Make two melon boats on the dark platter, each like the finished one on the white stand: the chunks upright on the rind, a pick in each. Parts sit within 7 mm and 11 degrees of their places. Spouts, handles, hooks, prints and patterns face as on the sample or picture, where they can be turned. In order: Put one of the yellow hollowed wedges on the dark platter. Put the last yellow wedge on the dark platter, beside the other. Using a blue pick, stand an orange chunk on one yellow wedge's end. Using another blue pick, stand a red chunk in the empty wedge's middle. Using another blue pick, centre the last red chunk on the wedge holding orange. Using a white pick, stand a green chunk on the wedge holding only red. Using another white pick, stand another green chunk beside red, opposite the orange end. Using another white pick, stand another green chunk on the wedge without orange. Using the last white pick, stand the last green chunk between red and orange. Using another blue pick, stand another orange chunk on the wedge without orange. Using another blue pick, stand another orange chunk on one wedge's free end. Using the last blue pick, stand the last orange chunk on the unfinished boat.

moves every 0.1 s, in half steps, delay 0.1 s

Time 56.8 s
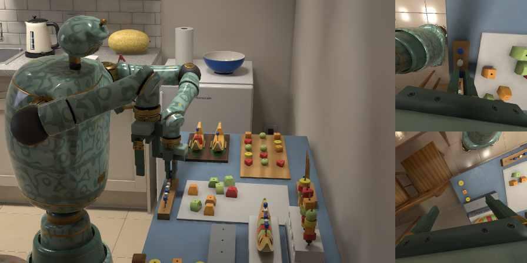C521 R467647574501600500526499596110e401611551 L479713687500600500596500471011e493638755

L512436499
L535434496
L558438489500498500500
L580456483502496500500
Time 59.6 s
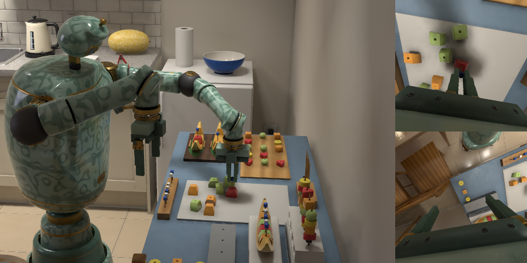C521 R467647574501600500527499596110e401611551 L532712678502600502598499480011e494642737

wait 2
L498502500
L498500500
L498486502
L497468508
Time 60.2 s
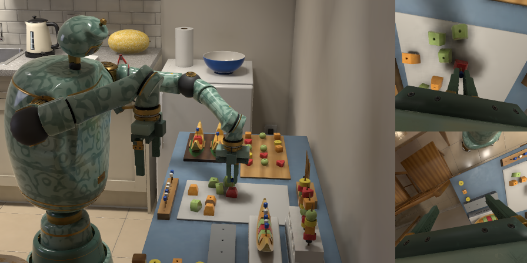C521 R467647574501600500526499596110e401611551 L531712678502600502598499480011e494641737

L497448528e503462529
L496436550
L495438576
L493448594
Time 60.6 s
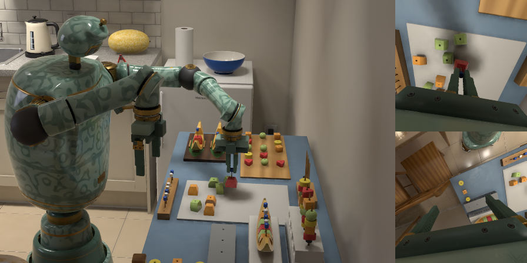C521 R467647574501600500527499596110e401611551 L531702683502600502598498480011e494635744

L492460602502498502500
L492466606502496502500
L491470608
L493472608500498500500
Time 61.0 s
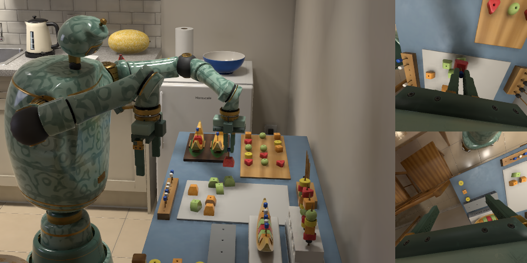C521 R467647574501600501527499596110e401611551 L529692707502600502598499482011e488629769

L493474608500496502500
L491474608
L492474606502496500500
L494474606
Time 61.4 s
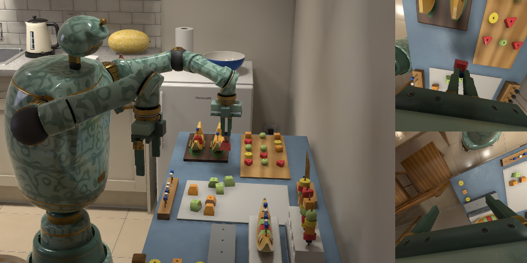C521 R467647574501600500527499596110e401611551 L528687728501600502599499484011e481628783

L493474608500498502500
L493474610500496502500
L494474606
L494478606502496500500
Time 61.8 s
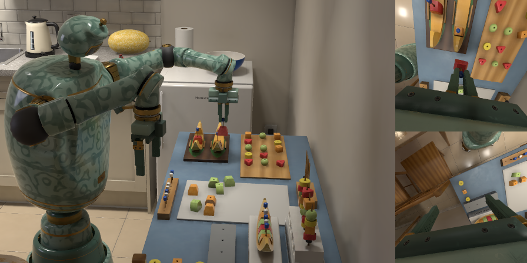C521 R467647574501600500526499596110e401611551 L526681754501600501599499487011e467629799

L492494606
L494512604500498500500
L495542590500498500500
L496568570502496500500
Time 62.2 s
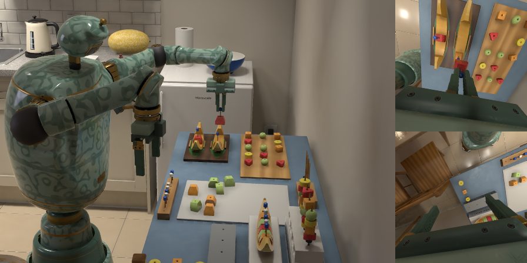C521 R467647574501600500527499596110e401611551 L525682777500600501599500489011e457633806

L497580544
L497582524500498500500
L499566512
L499544506e504502498
